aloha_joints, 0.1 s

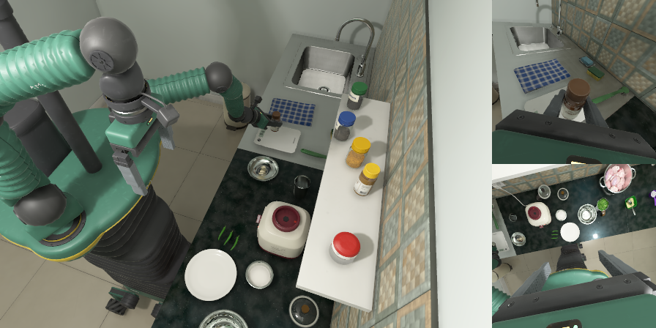R joints 26 2 42 71 -1 108 16, 380 -110 729, 0 0 -100, 0 -100 0, 110. L joints 25 73 -24 100 -2 -43 29, 482 644 185, 55 61 -58, 74 -67 0, 42. Torso joints 914. Camera 671 -418 1221, -19 59 -79, 95 30 0
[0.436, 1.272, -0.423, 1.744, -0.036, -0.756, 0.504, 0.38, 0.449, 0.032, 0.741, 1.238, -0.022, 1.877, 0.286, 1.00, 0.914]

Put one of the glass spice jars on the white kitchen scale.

[0.505, 1.444, -0.409, 1.561, -0.019, -0.754, 0.504, 0.29, 0.452, 0.032, 0.739, 1.240, -0.021, 1.877, 0.282, 1.00, 0.914]
